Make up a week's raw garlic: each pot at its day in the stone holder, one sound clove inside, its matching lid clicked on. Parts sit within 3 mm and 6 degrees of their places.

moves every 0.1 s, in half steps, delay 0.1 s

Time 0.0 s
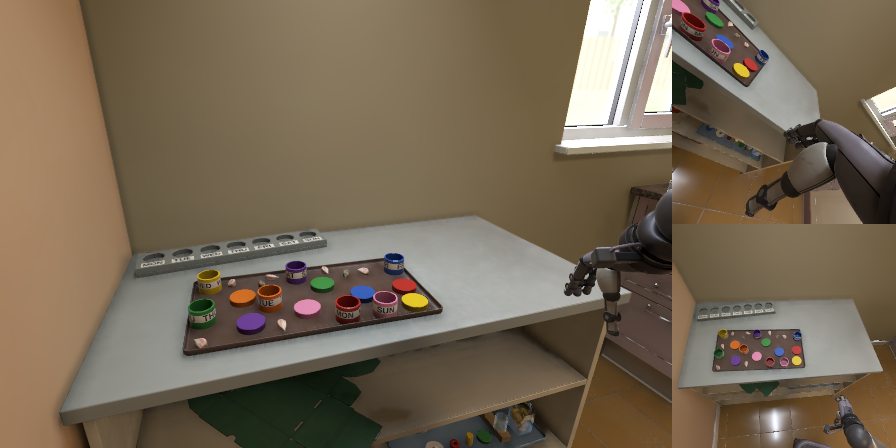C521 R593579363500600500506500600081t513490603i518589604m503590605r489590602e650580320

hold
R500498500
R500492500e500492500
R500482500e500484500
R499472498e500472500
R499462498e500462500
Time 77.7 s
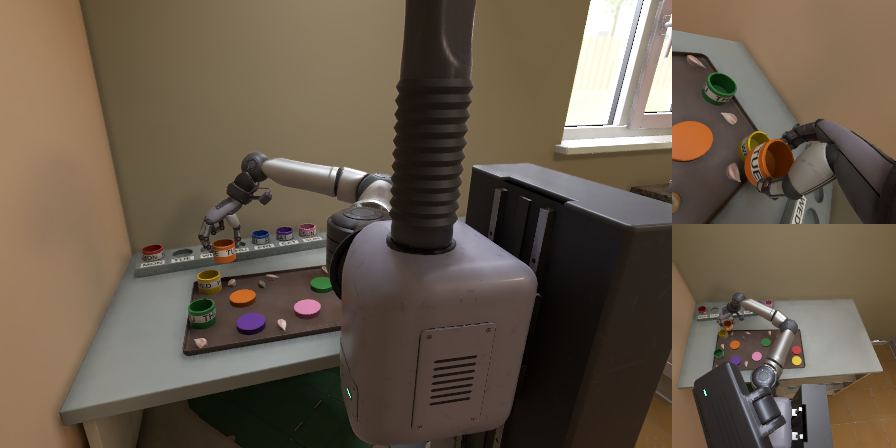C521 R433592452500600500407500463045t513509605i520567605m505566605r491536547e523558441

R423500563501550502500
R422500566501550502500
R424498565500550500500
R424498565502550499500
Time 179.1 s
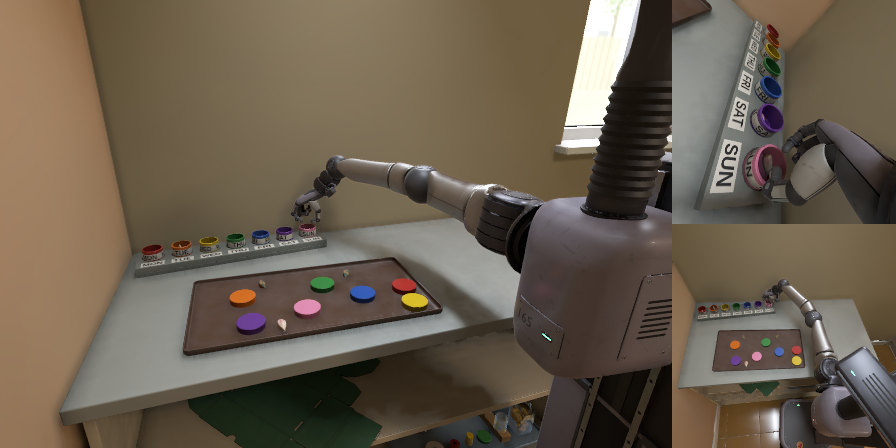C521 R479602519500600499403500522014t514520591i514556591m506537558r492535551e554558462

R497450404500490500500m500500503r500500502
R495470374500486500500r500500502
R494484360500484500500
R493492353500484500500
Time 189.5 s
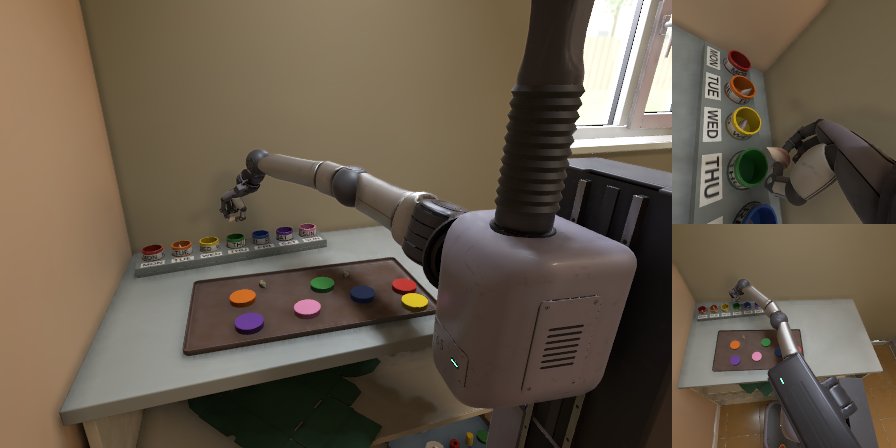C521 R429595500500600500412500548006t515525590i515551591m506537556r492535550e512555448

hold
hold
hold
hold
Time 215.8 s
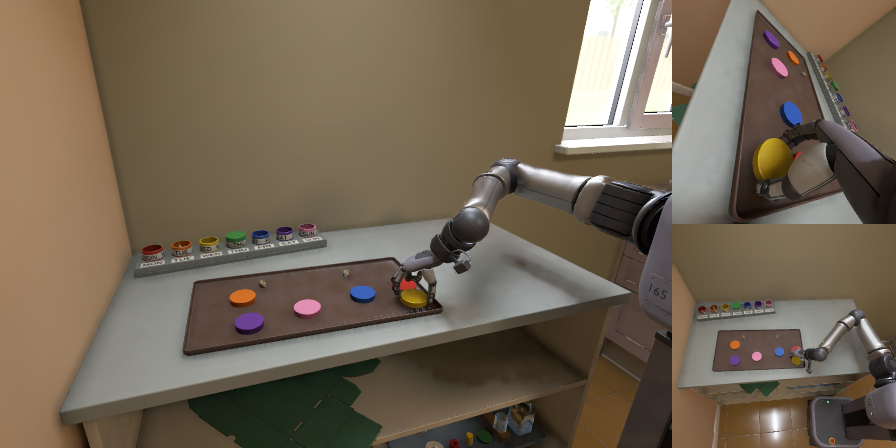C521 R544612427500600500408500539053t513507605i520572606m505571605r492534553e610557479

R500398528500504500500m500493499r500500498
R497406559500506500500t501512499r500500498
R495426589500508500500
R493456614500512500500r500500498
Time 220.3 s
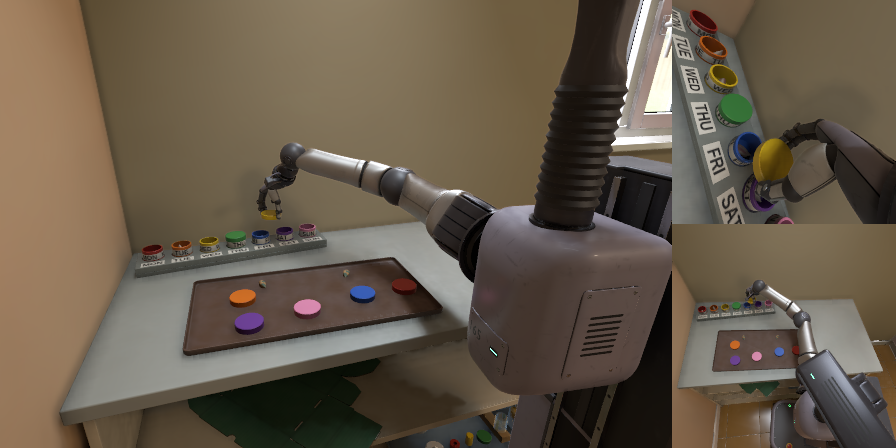C521 R451590505500600500427500569052t512506604i520570605m505570605r492536547e536558457

B560508499
B554507499
Rt502512500 B547506500
B540505500
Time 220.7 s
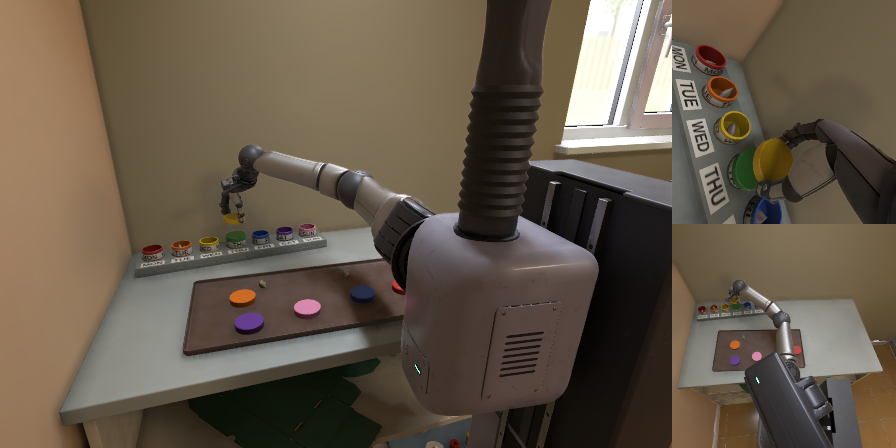C521 R429591499500600500428500569052t512506604i520570605m505570605r492536547e512558450

B533504500
B525503500
B516502500
B507501500
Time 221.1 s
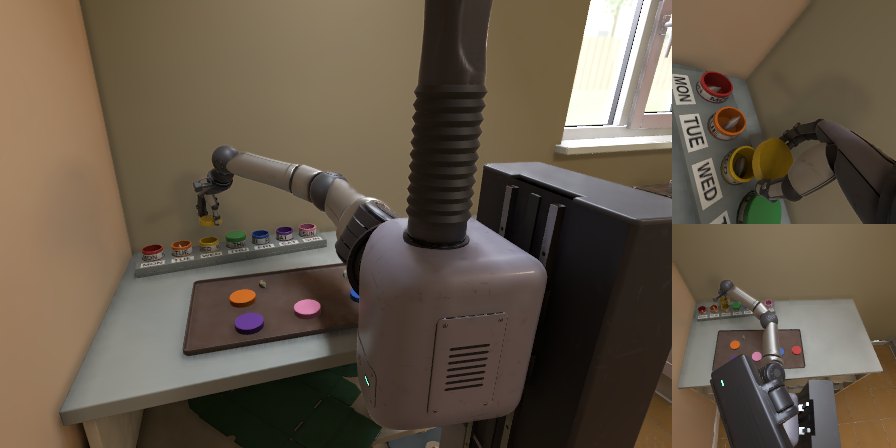C521 R413591494500600500428500569052t513506605i520570605m505570605r492536547e498558446

hold
hold
hold
hold
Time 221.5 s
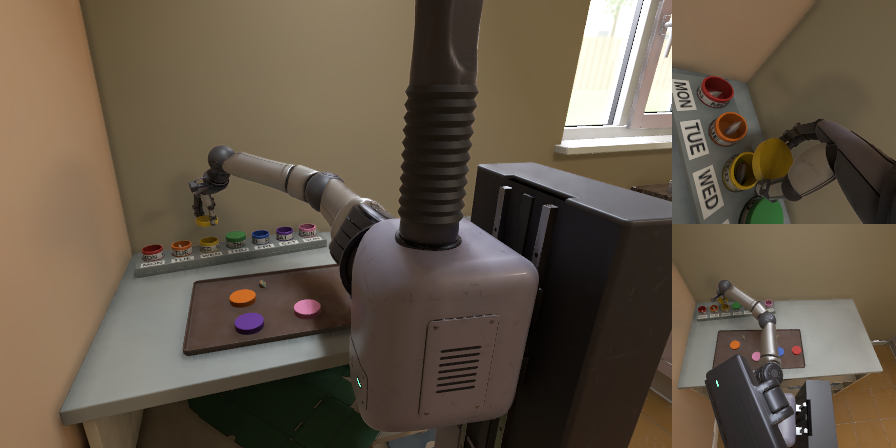C521 R412590494500600500428500569052t513506605i520570605m505570605r492536547e496558445

R498504494t499513499
R500508490
R500514490
R499516493
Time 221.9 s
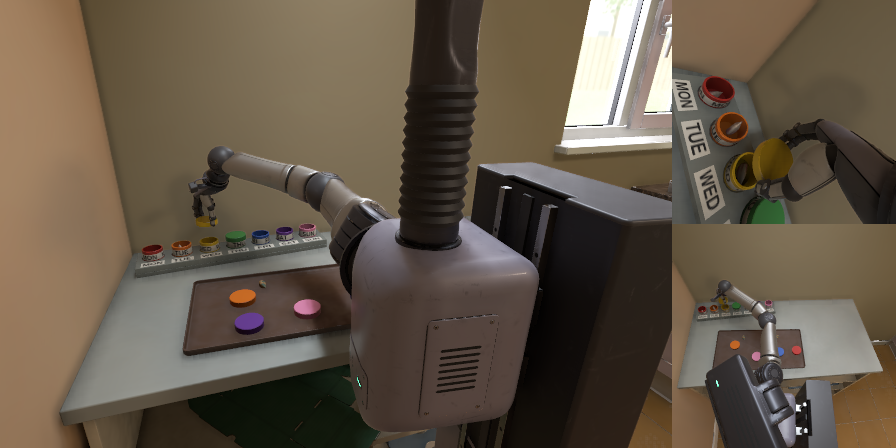C521 R412591493500600500428500569052t513506604i520570605m505570605r492536547e496558445

R499512496
hold
hold
hold
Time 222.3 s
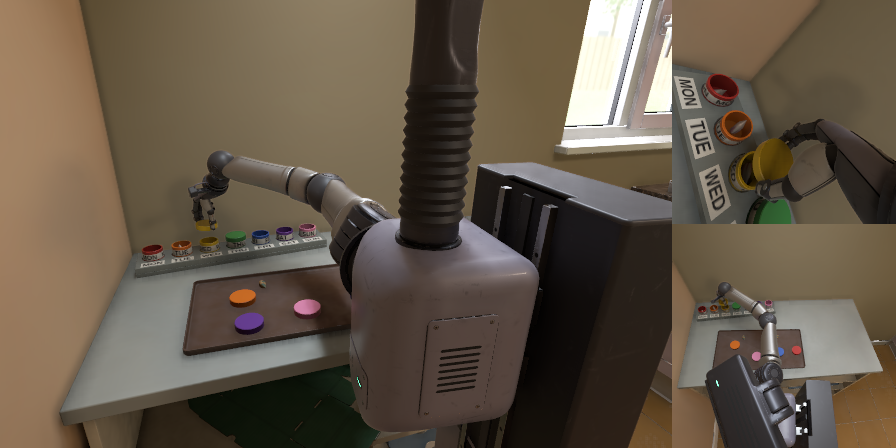C521 R411593492500600500428500569052t512506604i520570605m505570605r492536547e497559446

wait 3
R502516496497498497500
R502532496498498494500
R500548497496500493500
R500548497499500493500
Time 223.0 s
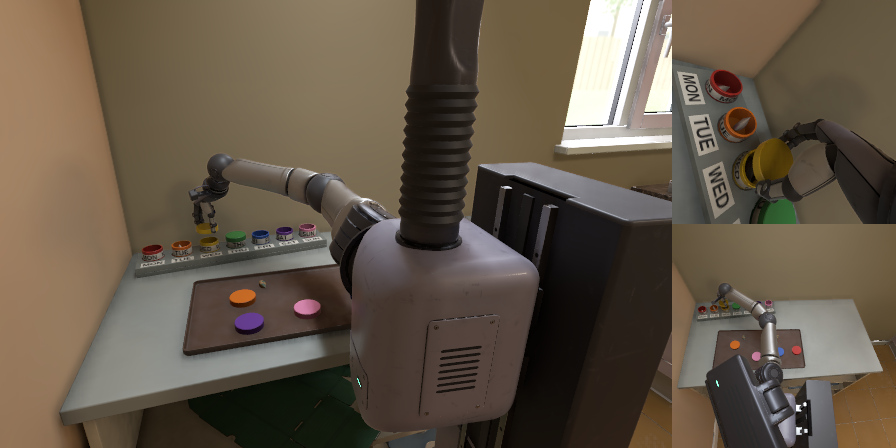C521 R412597492502600499427502568052t512506604i520570605m505570605r492536547e496559446

R500540497499500496500
R500528497t501512499
R500520497
R500514497
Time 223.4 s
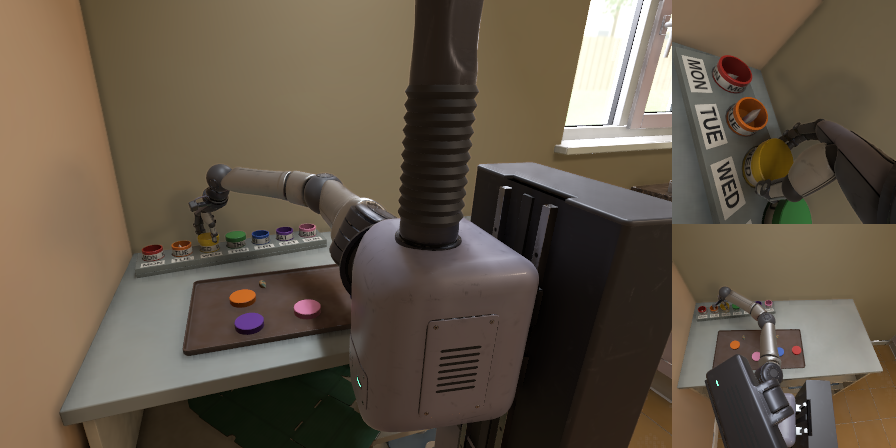C521 R412603492505600499427504568052t513506604i520570605m505570605r492536547e495559445

hold
hold
R502502499
hold
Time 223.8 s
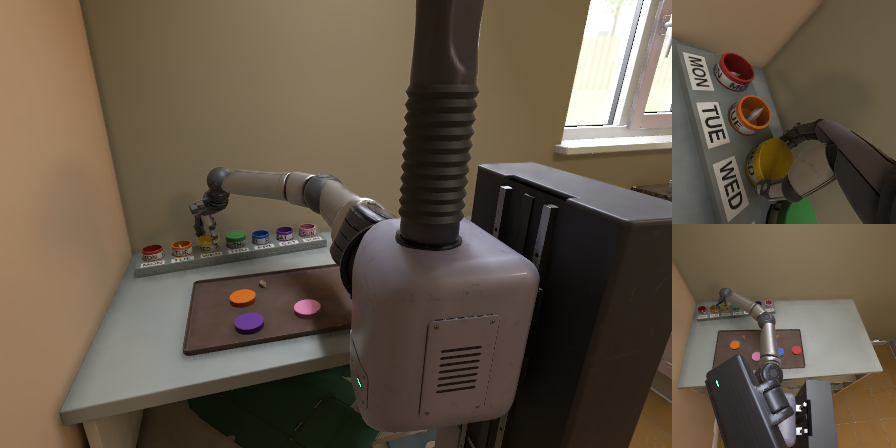C521 R411605492504600499427504568052t513506604i520570605m505570605r492536547e495559445

hold
R502500499t501509500i500497500m500496500
R502498499t500503500i500499500m500499500
Rt500499500i500501500m500501500
R500496497t500498500i500502500m500502500
R500486497t500497500i500503500m500503500
R502472496t500496500i500504500m500504500
R504452492500498500500t500495500i500507500m500506500r500499504
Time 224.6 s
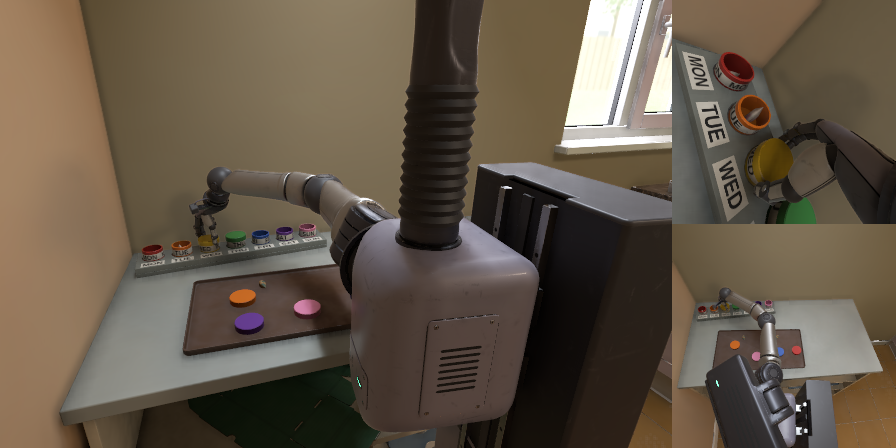C521 R412604492504600499427504568057t513503604i520573605m505573605r492536547e495559445

R509438482500494500500t500497500i500505500r500498505
R526440456500484500500r500499506
R543452426500474500500r500499505
R561472401500464503500
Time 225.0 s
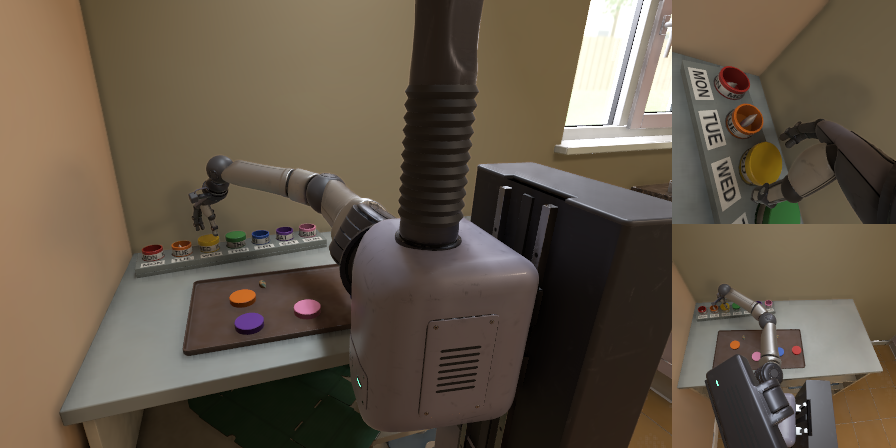C521 R413596490505600499425504566067t513499604i520579605m505578605r492534552e498559446

R568484387500458503500
R571494382500456503500
R572498379498456501500t500501500
R572500379498456501500
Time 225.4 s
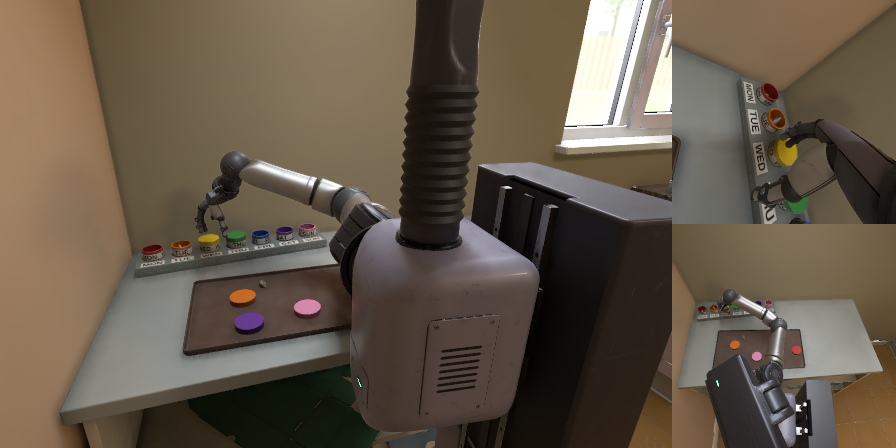C521 R423592473503600500413503548067t513499604i520579605m505578605r492533555e513569447

R570500378498454501500
R570500378498454501500
R570502378498454501500
R569514382498456501500
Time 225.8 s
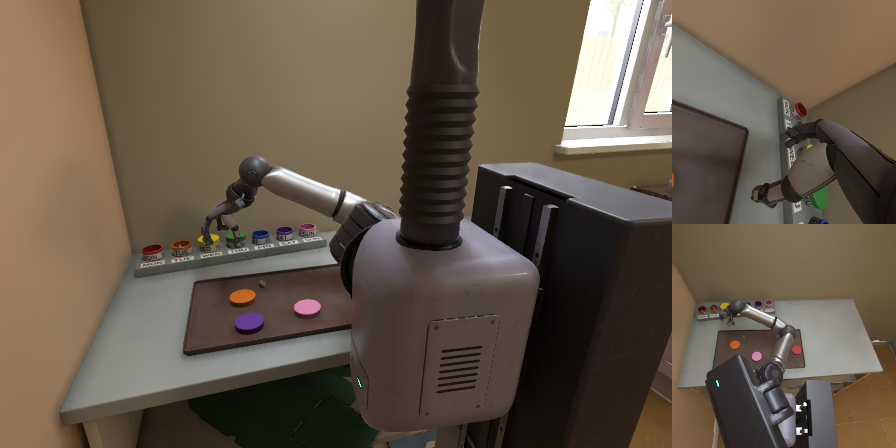C521 R435592454502600501403501525066t513500604i520579605m505578605r492533555e526576445

R565528390497458503500
R550550413497468500500
R535564438497478500500
R518564465497488500500
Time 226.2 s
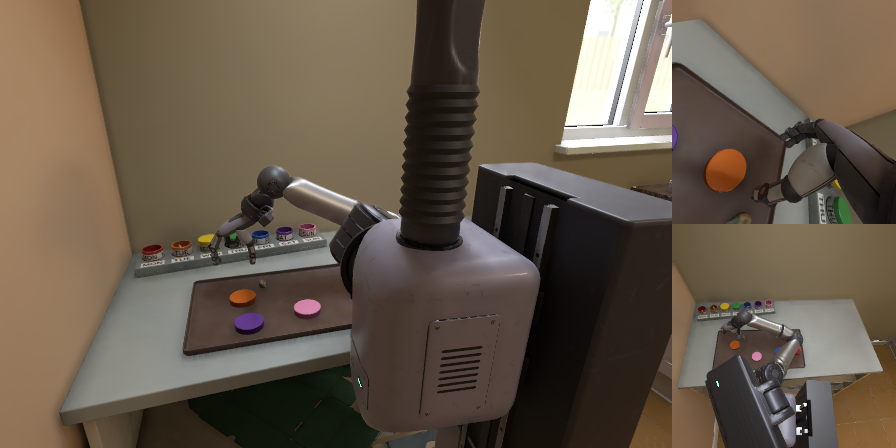C521 R445596436500600501400500502066t513500604i520579605m505578605r492533555e537582440

R509552482
R502530490
R501514494500498500500
hold
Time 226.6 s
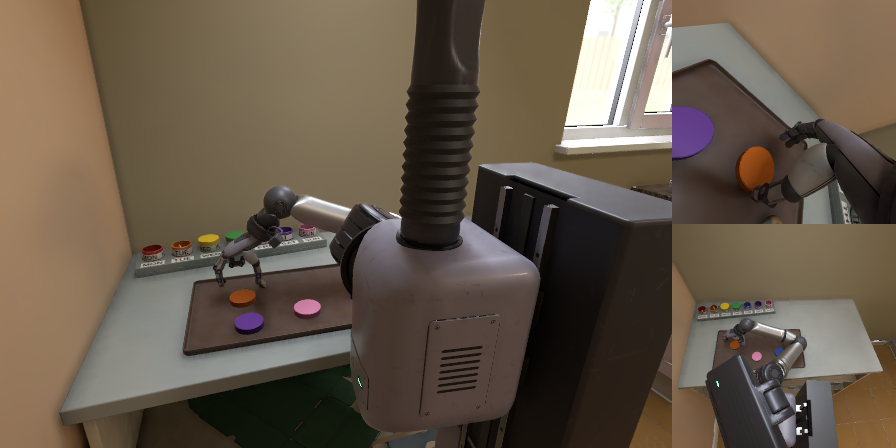C521 R448605432500600499400500497066t513500604i520579605m505578605r492533555e542584437

hold
hold
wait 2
R499518498e503510495
R500534500502502499500
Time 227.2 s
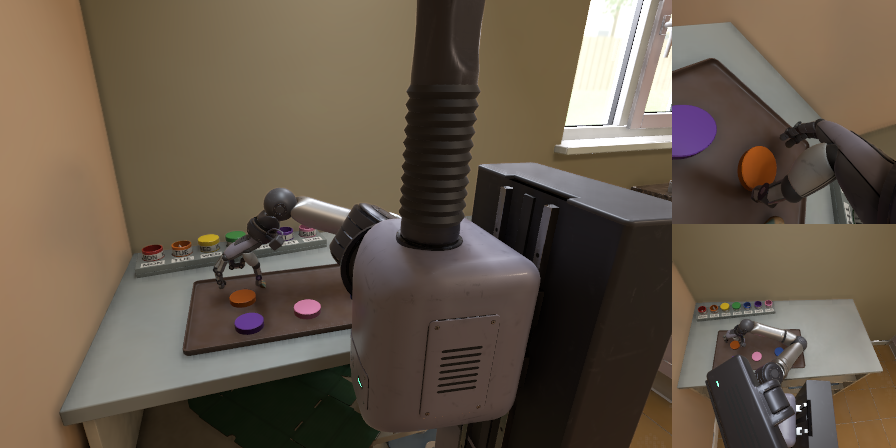C521 R448606432500600500400500496066t513500604i520579605m505578605r492533555e542584437

R500546500
R499544498
R499530498
hold
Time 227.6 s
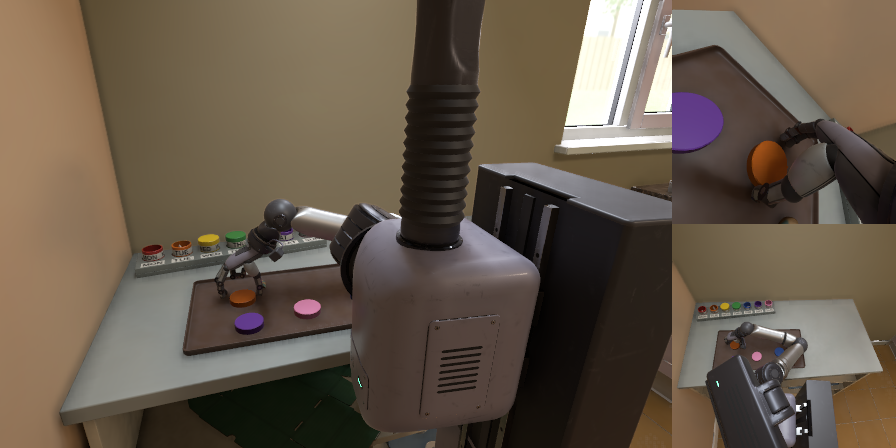C521 R448613432501600500400501497066t513500604i520579605m505578605r492533555e543586436

hold
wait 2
Rt500507500i499493500m500495500
R499500498
Ri500493500m500495500
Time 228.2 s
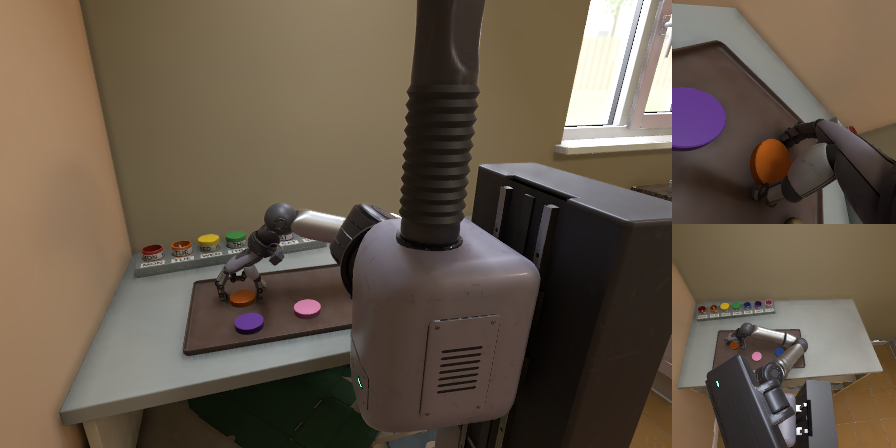C521 R448614432501600500400501497064t513501604i520577605m505578605r492533555e543586435

Rt500506500i500494500m500495500
Rt499500500i500499500m500495500
Rm500495500
Rt500505501i500498501m500499500
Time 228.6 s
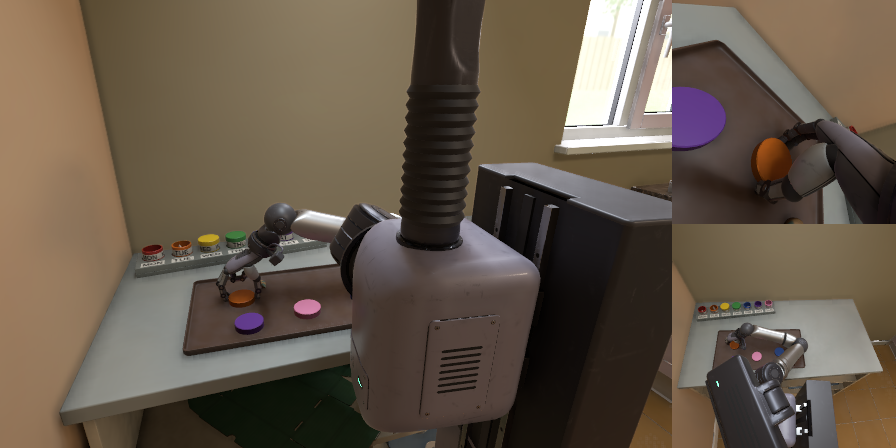C521 R448614432501600500400501497054t513505604i520572605m505572605r492533555e543586435

Rt501511500i500495500m500499499r500500499
Rt501516499i500493500m500497499r500500497
R500498497t501514499m500495499
R500488497t501512499i499493500
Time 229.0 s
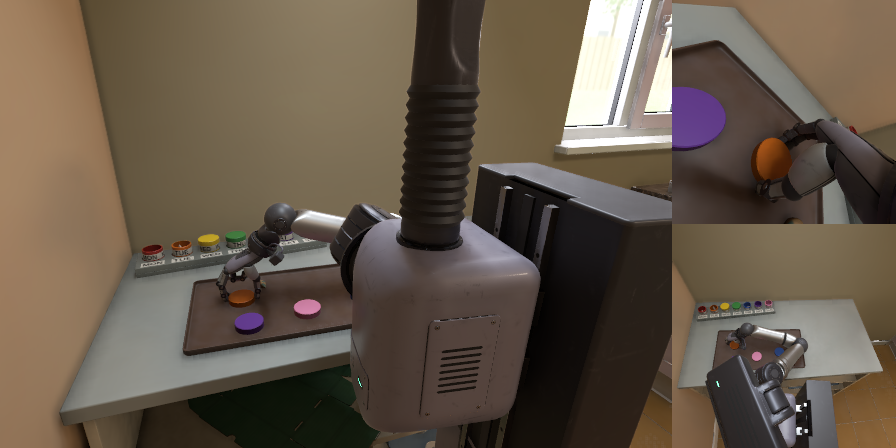C521 R448614432501600500400501497053t513507605i520572605m505572605r492534554e543586435

R500472497r500500498
R499448498r500500498
R494428502i499492500r500500498e476492515
R481410515500504500500
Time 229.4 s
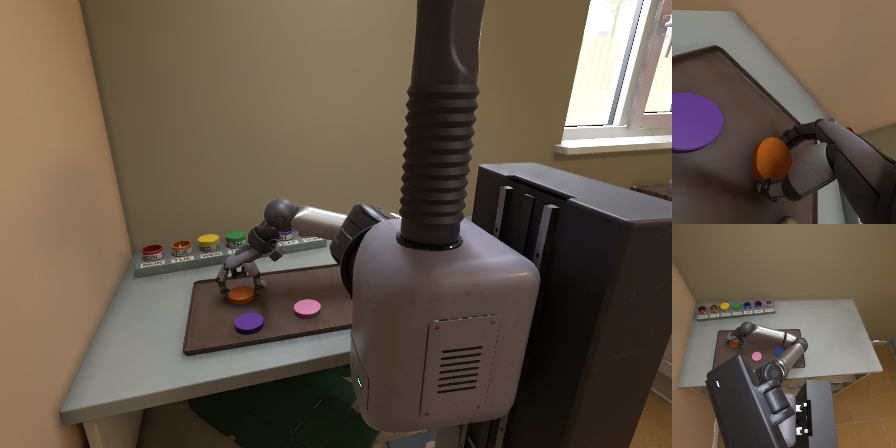C521 R448611432500600500400501497052t513507604i520572605m505572605r492534551e543585436

R464404532500508500500r500500498
R440420557500514500500
R420446576500520500500
R407474592500522500500r500501499
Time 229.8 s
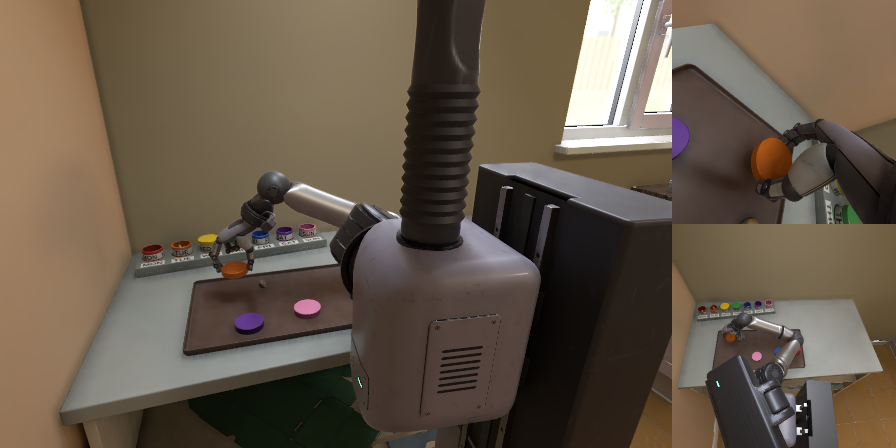C521 R445598435500600500400500500052t513507604i520572605m505571605r492534549e535581441

R401490597501524502500
R398498599501524502500
R399498601501524502500
R399500601503524500500r499501499
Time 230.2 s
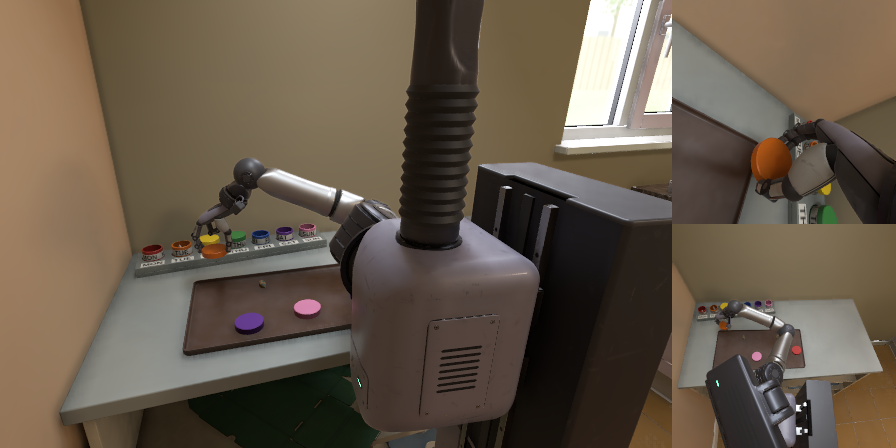C521 R428593452501600499401501513052t513507604i520572605m505571605r492534548e521573446

R401500600503524500500
R401500600503524500500
R402500598501524502500
R410500592501522502500
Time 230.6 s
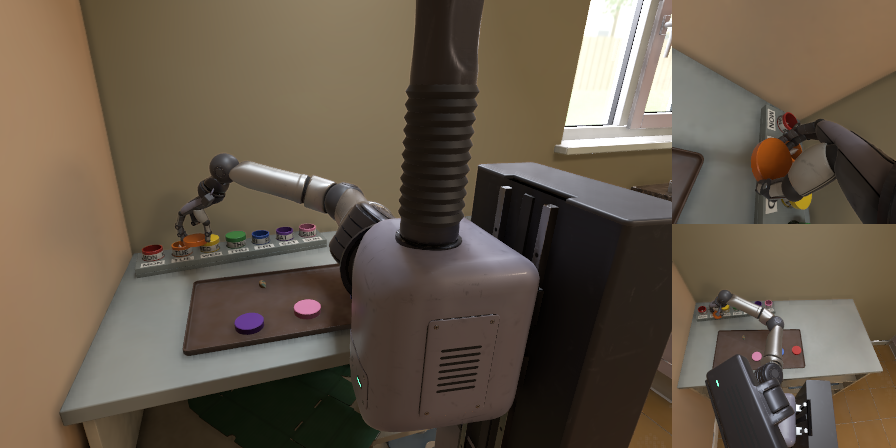C521 R411593469501600499404501526052t513507604i520572605m505571605r491535547e504563447

R424500581503520500500
R443498563504516502500
R460498543
R478500523
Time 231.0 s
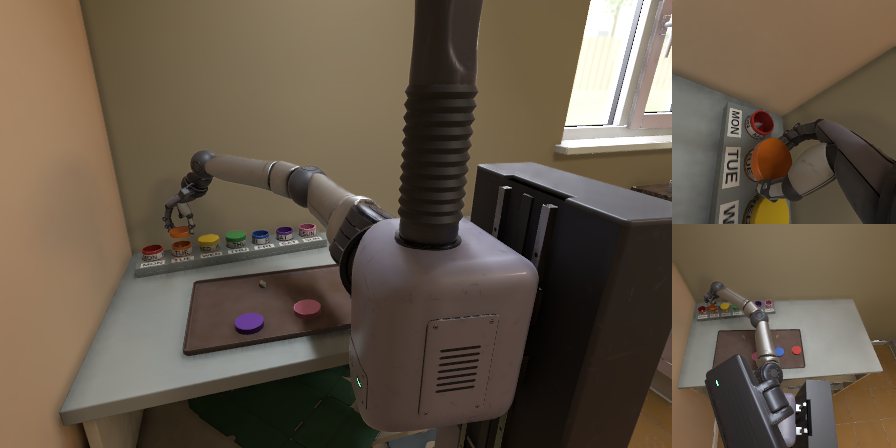C521 R398593481501600498407502536052t513507604i520572605m505571605r491535547e485554441

hold
R498498501501502502500
hold
hold
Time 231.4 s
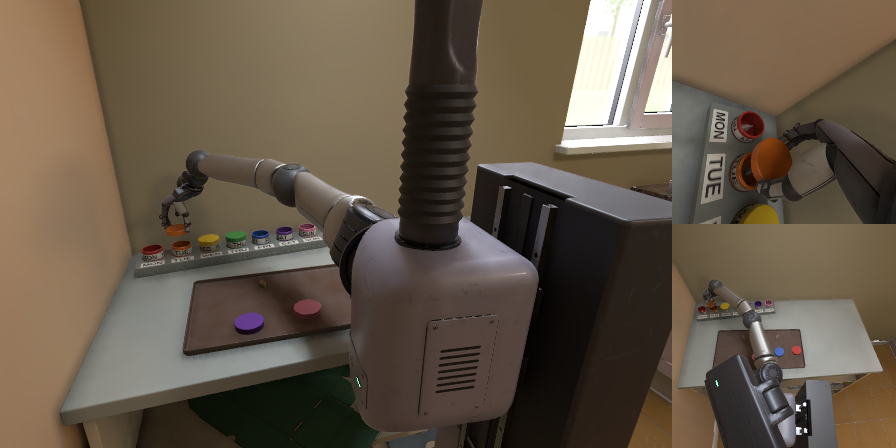C521 R394593485500600500408500539052t513507604i520572605m505571605r491535547e479552438

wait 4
R503498497
hold
hold
R503498497
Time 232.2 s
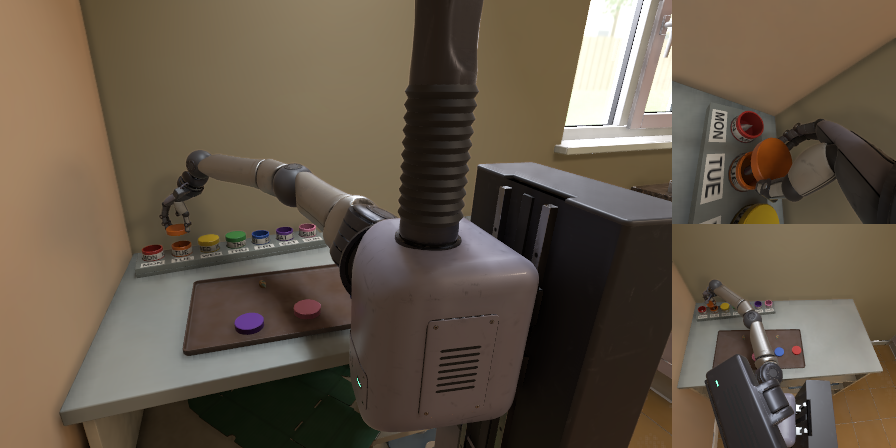C521 R394593486500600500408500540052t513507604i520572605m505571605r491535547e480553439

hold
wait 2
R503514497499500498500
R506530498496500498500
R507544499
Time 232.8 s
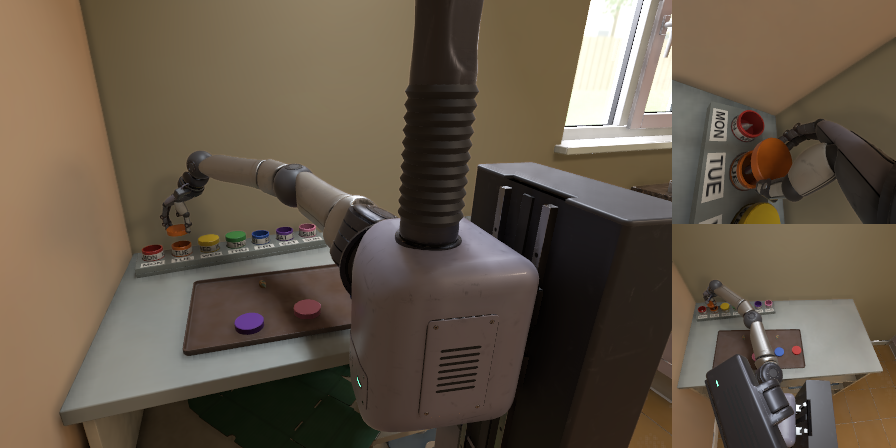C521 R395594486500600499408501540052t513507604i520572605m505571605r491535547e480553439

R504546499496500498500
R504538499496500498500
R502526499
R502518499
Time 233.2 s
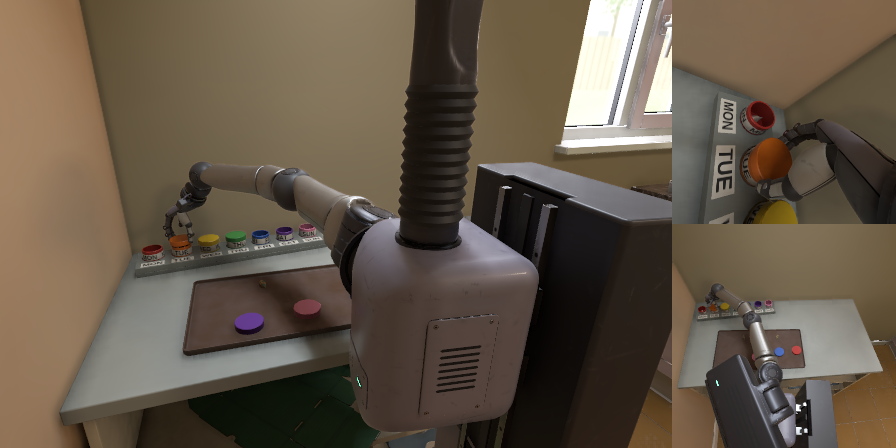C521 R395601486502600497408503540052t513507604i520572605m505571605r491535547e479555438

R500514497
hold
hold
hold
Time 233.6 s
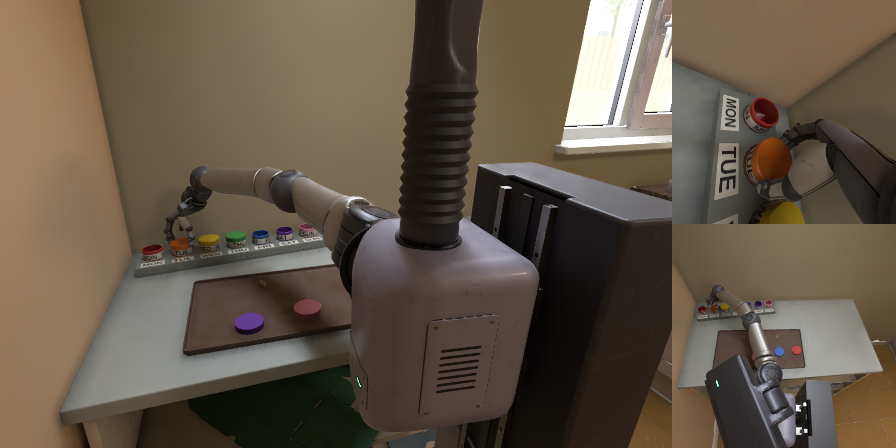C521 R395604486502600496408503540052t513507604i520572605m505571605r491535547e478556438

Rt501509500i499495500m500496500r500501500
R503498497t500503500i500498500m500499500r500501500
Rt500499500i500501500m500501500r500499500
R503496497t500498500i500502500m500502500r500499500
R502486499t500497500i500503500m500503500
R502470496t500496500i500504500m500504500
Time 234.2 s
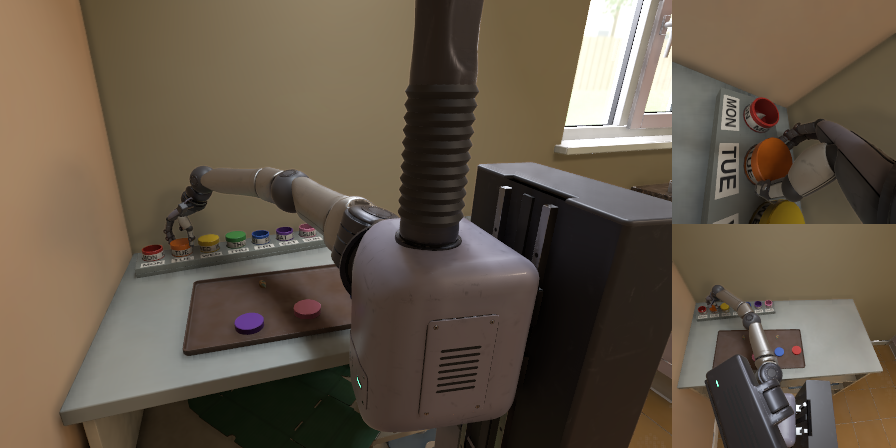C521 R395604486502600496408503540055t513505604i520573605m505573605r491535547e478556438

R508450491501496502500t500495500i500505500m500505500r500499504
R519438482501490502500i500503500m500504500
R539444466501478502500r501499505
R556458449500466500500r501500505
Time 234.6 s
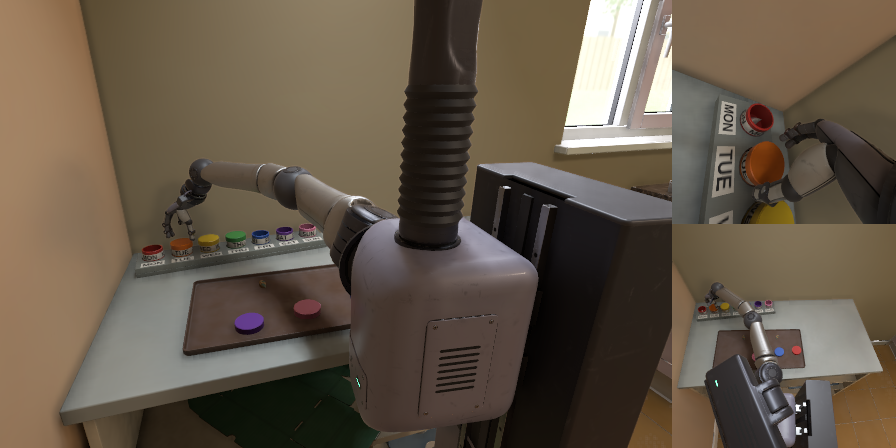C521 R396598485501600497408503538065t513500604i520578605m505578605r491534550e481554439

R569476436500458500500
R575488428500452500500
R578496425501450502500
R578498425501450502500
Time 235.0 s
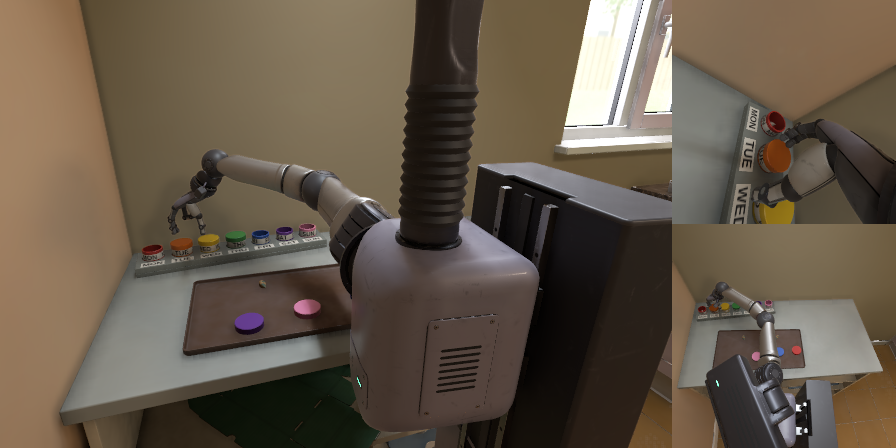C521 R405593478502600497402502521066t513499604i520578605m505578605r492534554e496558445

R580498427498450501500
R580498427500450500500
R578498425500450500500
R578498425500450500500
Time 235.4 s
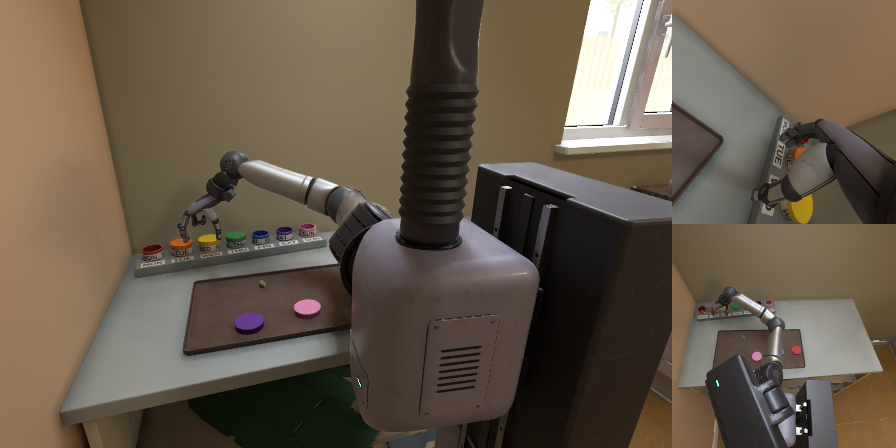C521 R419593464501600499401501490066t513499604i520578605m505578605r492534555e509568447

R578500425499450498500
R578500425499450498500
R578500425499450498500
R580500427500450500500
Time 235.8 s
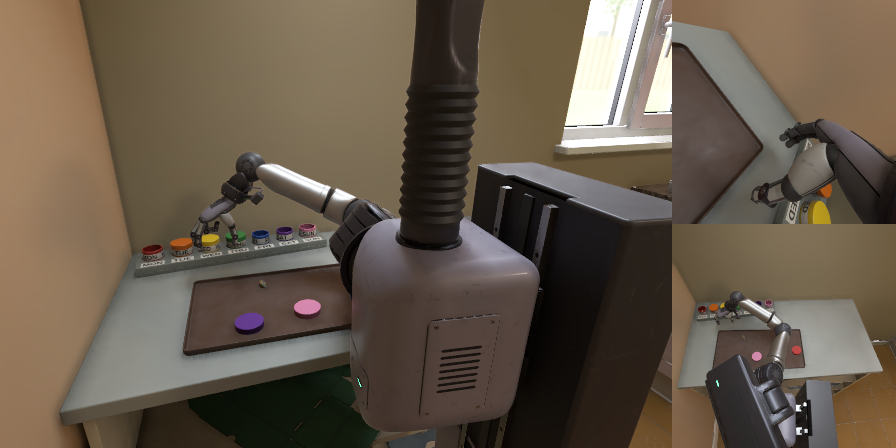C521 R430592454501600500406501466066t513499604i520578605m505578605r492534555e519575446

R580500427498450501500
R578500425498450501500
R578498425499450498500
R577498427499450498500
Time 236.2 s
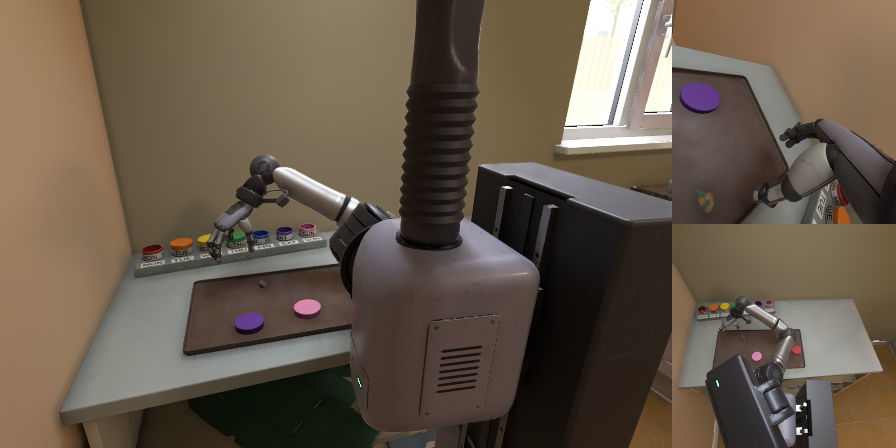C521 R445593441500600500421500439066t513499604i520578605m505578605r492534555e527580443

R577500427499450498500
R575500428500450500500
R572500433500454500500
R563498441500460500500e533504486
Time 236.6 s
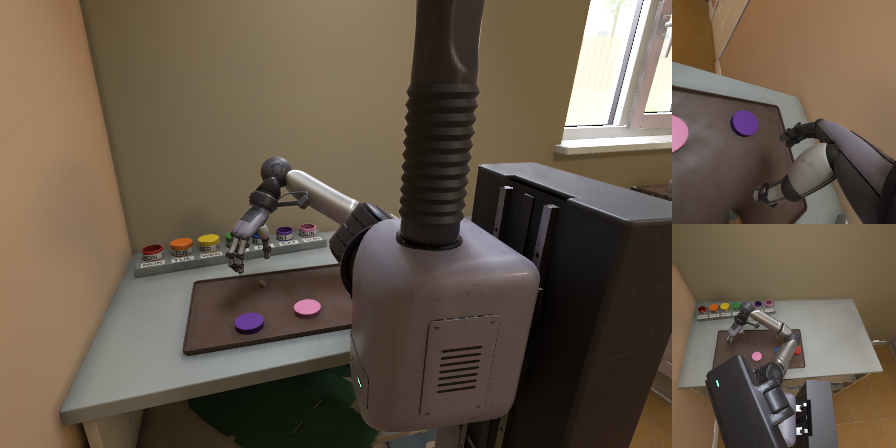C521 R458593429500600501441500419066t513499604i520578605m505578605r492534555e533584440

R549498455499468498500e529494492
R533500468499478498500e523488497
R518500480e514490499
R507500489500494500500
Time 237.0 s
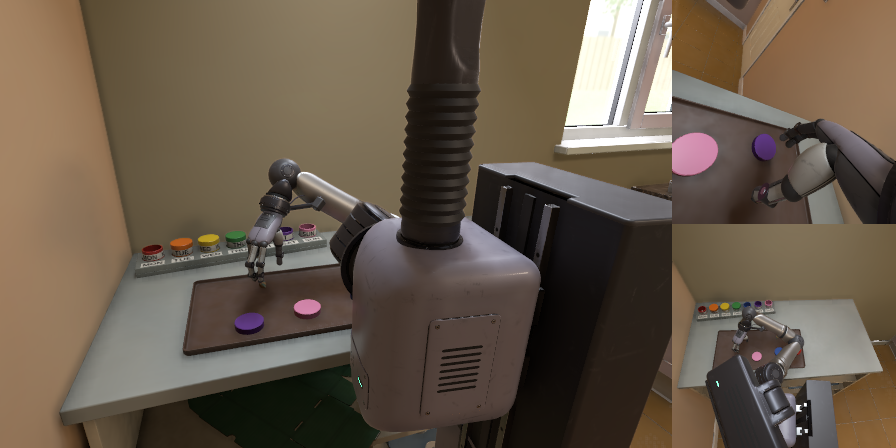C521 R466592422499600501457501410066t513499604i520578605m505578605r492534555e538584438

hold
hold
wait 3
R497498500
R496500498
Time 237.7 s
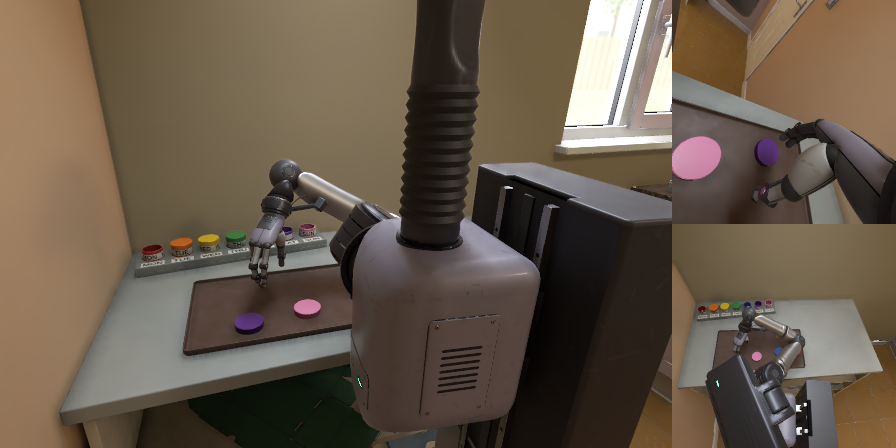C521 R468593420500600501461500408066t513499604i520578605m505578605r492534555e539583438

R496500498
Rr500500501
hold
hold
B496499500
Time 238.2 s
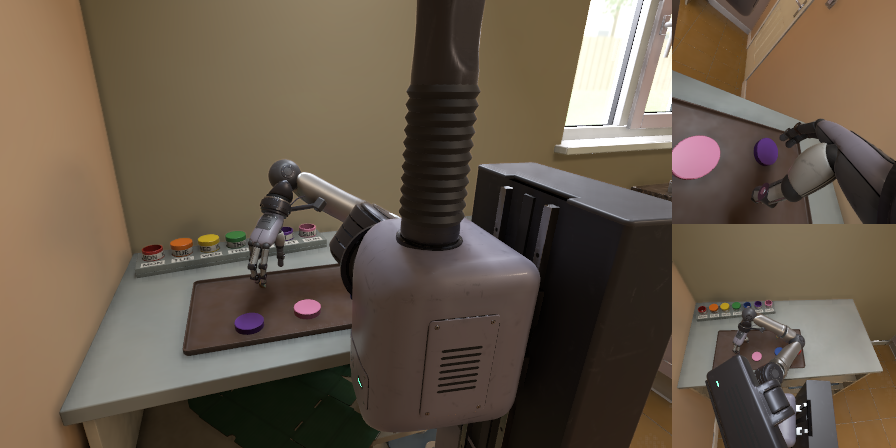C521 R467593420500600501461500408066t513499604i520578605m505578605r492534556e539583439

B487498500
B472496500
B458494499
B446493499
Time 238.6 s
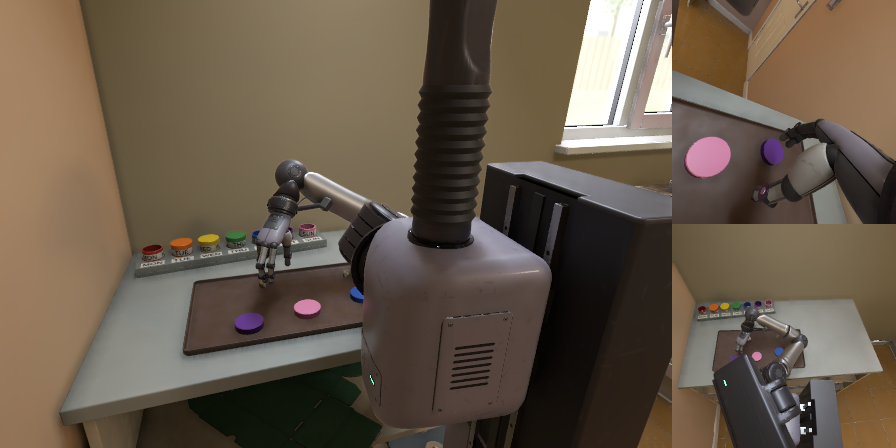C521 R471593421500600501461501408066t513499604i520578605m505578605r492534556e543583440

B440492499
B437491500
B439491499
B444492499
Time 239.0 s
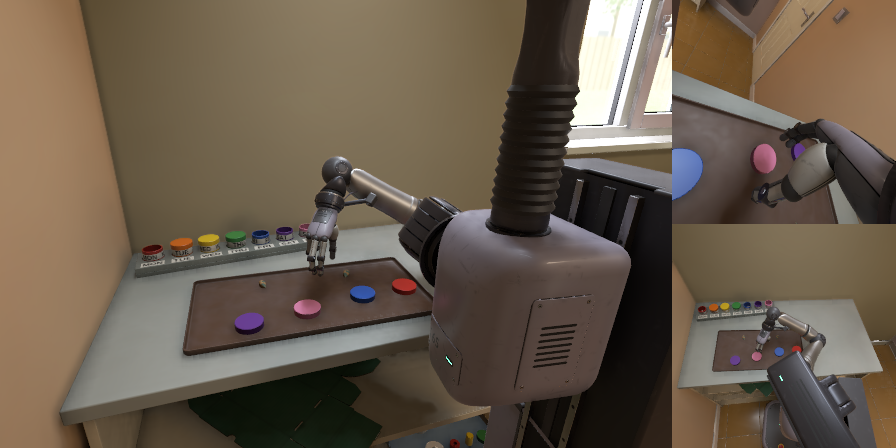C521 R498593430500600501460500408066t513499604i520578605m505578605r492534556e566583447

B453494499
B465495500
B480497500
hold
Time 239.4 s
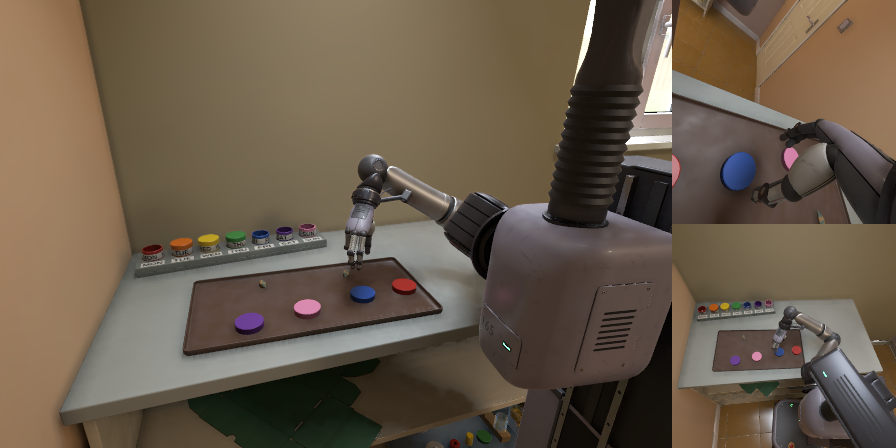C521 R517592435499600501460500408066t513499604i520578605m505578605r492534556e586583453

hold
hold
hold
hold
